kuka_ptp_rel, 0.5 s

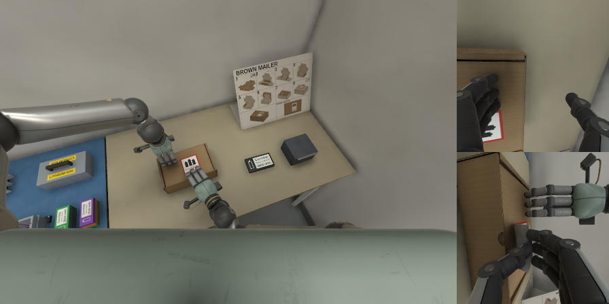R joints 15 15 -92 86 49 -13 25, 423 144 114, 80 56 -22, 19 11 98, 0, tips 0 -9 144, 23 0 144, 0 4 146, -23 2 145. L joints 73 46 -104 97 -59 -29 -22, 533 271 107, 24 9 -97, 90 34 26, 99, tips 0 59 145, 23 -58 147, 0 -58 147, -23 -57 147. Torso joints 902. Base. Head 0 60. Camera 119 1 812, 50 0 -87, 0 -100 0

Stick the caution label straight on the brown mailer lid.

R: PTP_REL {A1 5.74, A2 0.80, A3 8.90, A4 15.85, A5 -17.20, A6 -33.93, A7 -0.92}
R: SET_thumb({thumb_x 0.0, thumb_y -6.9, thumb_z 3.5})
R: SET_index({index_x 0.0, index_y 3.9, index_z 1.7})
R: SET_middle({middle_x 0.0, middle_y 3.4, middle_z 2.1})
R: SET_ring({ring_x 0.0, ring_y 3.5, ring_z 1.7})
L: PTP_REL {A1 0.01, A2 0.06, A3 0.00, A4 0.11, A5 -0.02, A6 -0.05, A7 0.05}
L: GRIP(99.1)
